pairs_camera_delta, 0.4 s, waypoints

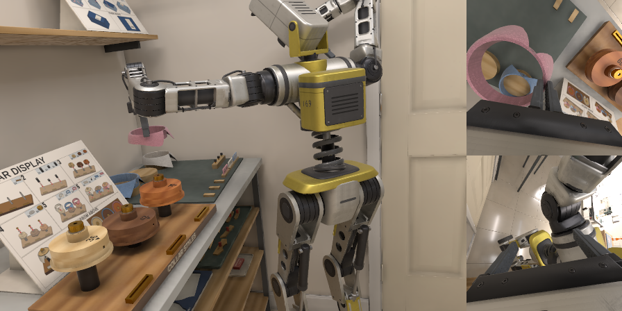R 346 -323 1344, 56 72 -41, 0 -50 -87, 110. L -302 -78 1269, 12 96 26, 14 24 -96, 6. Base. Camera 467, -11 -96 -26

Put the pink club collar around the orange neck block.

R: position x=-1 y=+0 z=+0 rotation rx=+0.0 ry=+0.0 rz=-0.1 | L: position x=+0 y=+1 z=-2 rotation rx=+0.1 ry=+0.0 rz=+0.0 grip=-6 | base forward=+0 left=+0 turn_left=+10.4
